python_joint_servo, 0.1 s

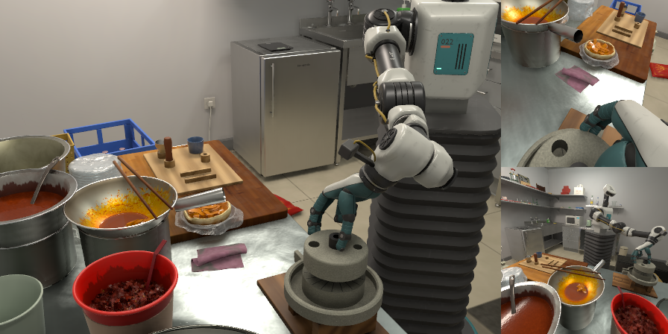R joints 67 -6 25 -36 -104 153, 636 -292 198, 37 -23 -90, -78 -61 -16, 68, tips 14 7 125, 23 88 126, 6 91 125, -10 43 56, -22 41 51. Torso joints 389. Base. Camera 1473 -286 719, -90 -17 -41, -18 98 -1
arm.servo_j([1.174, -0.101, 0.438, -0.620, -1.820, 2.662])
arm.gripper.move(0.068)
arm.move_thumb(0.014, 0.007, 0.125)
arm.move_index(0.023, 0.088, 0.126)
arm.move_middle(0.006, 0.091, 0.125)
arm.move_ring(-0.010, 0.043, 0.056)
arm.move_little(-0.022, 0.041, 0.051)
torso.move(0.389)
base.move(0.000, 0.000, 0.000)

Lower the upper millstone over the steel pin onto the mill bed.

arm.servo_j([1.160, -0.101, 0.438, -0.614, -1.802, 2.675])
arm.gripper.move(0.053)
arm.move_thumb(0.019, 0.036, 0.122)
arm.move_index(0.021, 0.069, 0.125)
arm.move_middle(0.006, 0.072, 0.122)
arm.move_ring(-0.010, 0.042, 0.056)
arm.move_little(-0.021, 0.041, 0.051)
